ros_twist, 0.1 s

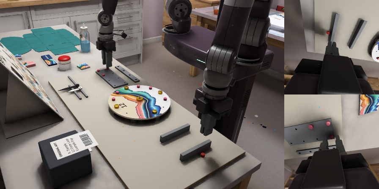R 350 -343 52, 1 0 -100, 0 -100 0, 27. L 365 317 94, 1 0 -100, 0 -100 0, 3. Base. Camera 862 685 562, -50 -70 -51, -83 56 3

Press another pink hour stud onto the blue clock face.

right_twist: {linear: {x: 0.002, y: 0.000, z: -0.004}, angular: {x: 0.00, y: 0.00, z: 0.00}}
right_gripper: {position: 0.027}
left_twist: {linear: {x: 0.000, y: 0.000, z: 0.000}, angular: {x: 0.00, y: 0.00, z: 0.00}}
left_gripper: {position: 0.006}
cmd_vel: {linear: {x: 0.000, y: 0.000}, angular: {z: 0.00}}
